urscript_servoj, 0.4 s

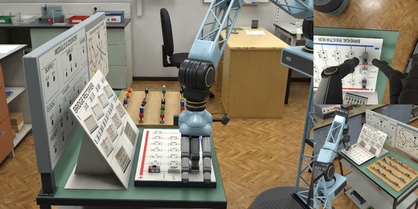R joints -17 58 20 79 -23 47 -30, 754 380 68, 0 0 -100, 28 96 -1, 36, tips 0 -31 176, 30 124 157, 0 28 178, -30 123 159. Torso joints 620. Camera 1096 1321 630, -22 -91 -35, -97 23 -1
servoj([-0.2933, 1.0078, 0.3414, 1.3855, -0.3998, 0.8219, -0.5256])
rq_move(195)
set_thumb([0.000, -0.031, 0.176])
set_index([0.030, 0.124, 0.157])
set_middle([0.000, 0.028, 0.178])
set_ring([-0.030, 0.123, 0.159])
set_torso([0.620])

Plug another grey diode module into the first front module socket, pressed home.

servoj([-0.2947, 1.0141, 0.3396, 1.3833, -0.4010, 0.8178, -0.5249])
rq_move(212)
set_thumb([0.000, -0.026, 0.176])
set_middle([0.000, 0.023, 0.178])
set_ring([-0.030, 0.125, 0.157])
